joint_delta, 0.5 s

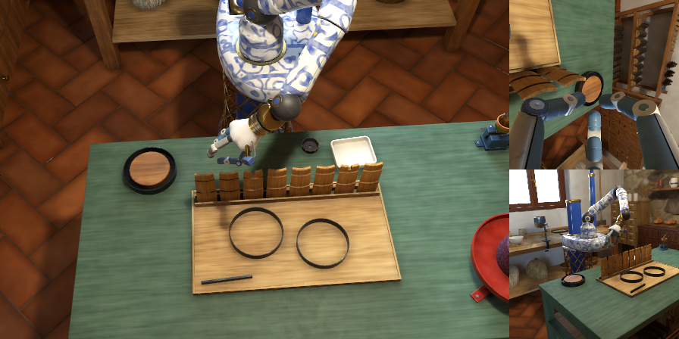R joints -51 48 -63 114 -8 36 127, 486 -157 249, 3 -72 -69, -54 -60 60, 19, tips 0 -21 145, 13 8 144, -13 8 144. Torso joints 582. Base. Camera 1311 -118 1442, -54 4 -84, 8 100 0

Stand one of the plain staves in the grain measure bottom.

R517519517493510486503511t500498502i507503502m493503502 B500500500
